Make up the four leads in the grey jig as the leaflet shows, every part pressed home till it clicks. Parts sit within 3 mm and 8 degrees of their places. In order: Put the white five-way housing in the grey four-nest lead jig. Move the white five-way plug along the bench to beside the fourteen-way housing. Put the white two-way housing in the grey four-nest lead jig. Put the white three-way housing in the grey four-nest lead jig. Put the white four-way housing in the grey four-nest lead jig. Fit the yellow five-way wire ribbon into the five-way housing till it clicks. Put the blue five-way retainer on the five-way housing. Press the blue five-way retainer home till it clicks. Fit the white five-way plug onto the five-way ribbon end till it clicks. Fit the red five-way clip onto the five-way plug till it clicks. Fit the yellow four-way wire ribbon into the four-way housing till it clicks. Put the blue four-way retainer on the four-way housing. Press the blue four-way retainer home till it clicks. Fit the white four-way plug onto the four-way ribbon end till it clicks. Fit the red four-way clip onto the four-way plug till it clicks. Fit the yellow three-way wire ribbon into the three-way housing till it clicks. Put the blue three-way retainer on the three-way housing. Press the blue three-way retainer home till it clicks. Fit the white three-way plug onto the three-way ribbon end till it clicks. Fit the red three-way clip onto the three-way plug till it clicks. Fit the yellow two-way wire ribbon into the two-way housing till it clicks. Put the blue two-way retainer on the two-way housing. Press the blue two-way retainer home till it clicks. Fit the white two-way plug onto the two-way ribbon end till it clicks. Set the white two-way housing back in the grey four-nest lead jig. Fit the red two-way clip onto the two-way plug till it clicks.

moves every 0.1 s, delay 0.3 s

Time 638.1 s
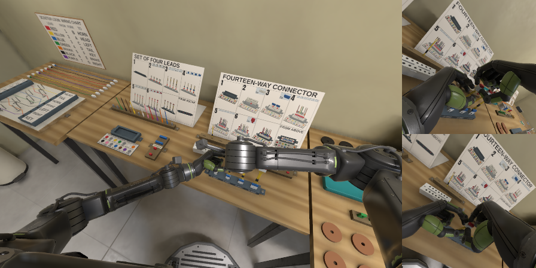C548 R526624327499600500537500593006t518531606i518562608m506543573r490541565l478539559e593577293 L524629329596506473473501404014t515468624i524439626m506438626r490460566l479461559e410613279 E506549

R500489499 L489499503
R501483500e501490503 L485499505
R504481501e503488502 L486499505
R511482504e509488498 L490499503
R519485507e516488493 L495499501
R522488507
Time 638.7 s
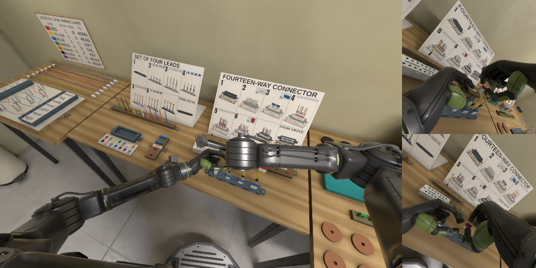C548 R526619327499600500537500593007t518531606i518563608m506544574r490540566l478539560e594574294 L520629330596506473473501404014t515468624i524439626m506438626r490460566l479461559e406611279 E506549

R518490506
R511493503
hold
hold
hold
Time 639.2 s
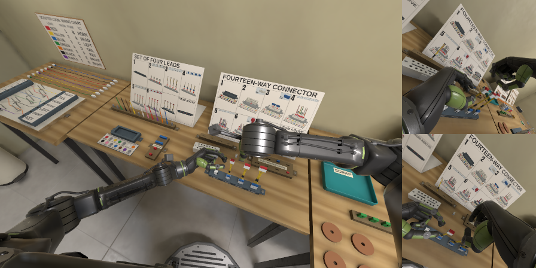C548 R534613330500600500537500593007t518531606i518563608m506544574r490540566l478539560e601569290 L518629331596506473473501404014t515468624i524439626m506438626r490460566l479461559e406610279 E506549

hold
Lt500501500i499498500m500501499
Lt500510502i499487502m499507494
R500499500 Lt500526502i499471502m499518476
Lt501534500i493463498m500517461
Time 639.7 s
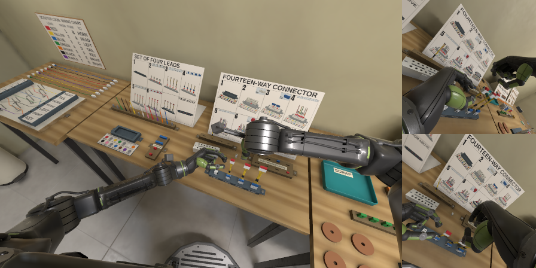C548 R535613331500600500537500593007t518531606i518563608m506544574r490540566l478539560e602569290 L518629331596506473473501404015t515468624i524438626m506439625r490460566l479461559e406610279 E506549

Lt501533497i493470496m501509463
Lt500521496i494484496m501500475
Li497495498
Lt500504499
Lm500500498
